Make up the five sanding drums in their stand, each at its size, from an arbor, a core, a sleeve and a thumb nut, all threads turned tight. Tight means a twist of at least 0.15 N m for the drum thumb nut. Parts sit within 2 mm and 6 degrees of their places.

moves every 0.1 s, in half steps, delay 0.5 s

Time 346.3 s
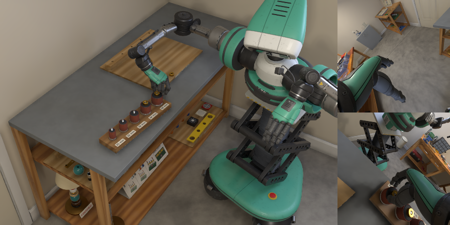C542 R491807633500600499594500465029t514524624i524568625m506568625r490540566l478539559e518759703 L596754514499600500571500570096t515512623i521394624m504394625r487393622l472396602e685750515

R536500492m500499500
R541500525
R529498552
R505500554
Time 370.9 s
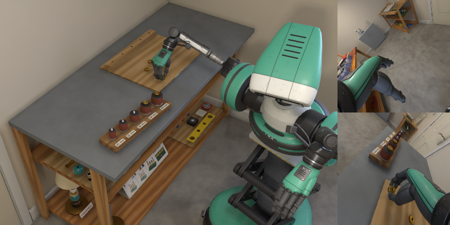C542 R493814670500600501437501423017t515530624i524563625m506563625r490542556l478542552e576792655 L591754442499600500571500570096t515512623i521394624m504394625r487393622l472396602e681750444

R457482413500496500500e480502500
R450478403500496500500
R448478399500496500500
R448478399499496502500
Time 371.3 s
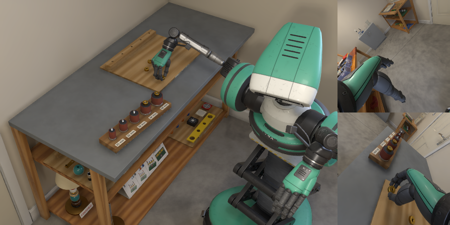C542 R493814669500600501437500423017t515530624i524563625m506563625r490543556l478542551e576792655 L592754442499600500571501570096t515512623i521394624m504394625r487393622l472396602e681750444

R448480399499496502500
R448480399499496502500
R448478399499496502500e446480499
R450478400499496502500
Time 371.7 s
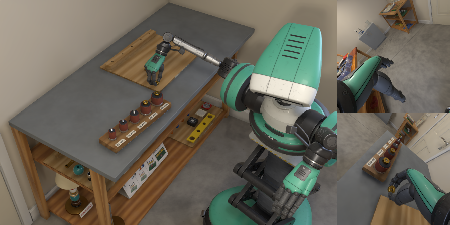C542 R485811652500600501439501421017t515530624i524563625m506563625r490543556l478542551e572792655 L592754442500600500571500570096t515512623i521394624m504394625r487393622l472396602e681750444

R450478400499496502500
R450480400499496502500
R448478399499496502500
R447478401499496502500e426456482
